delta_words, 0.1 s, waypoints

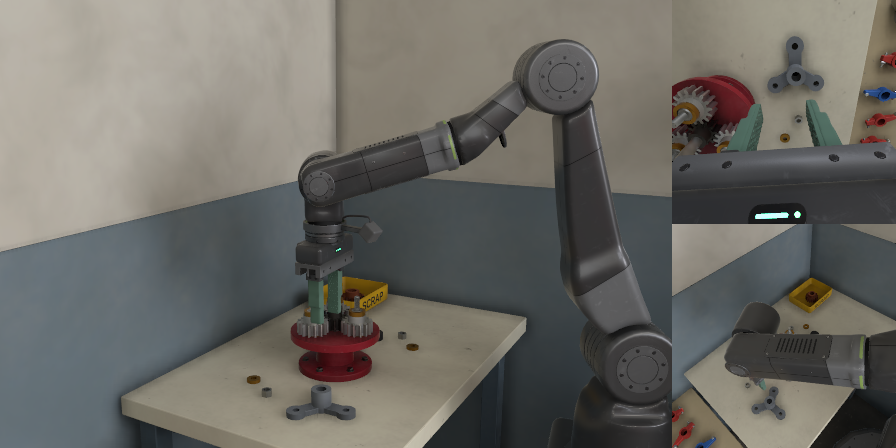R -18 381 1089, 0 100 1, -48 1 -88, 47. Base. Camera 1347, 0 21 98, 100 1 0

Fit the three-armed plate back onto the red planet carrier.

R left 9 down 62 near 19 tipnear 1 B500499500
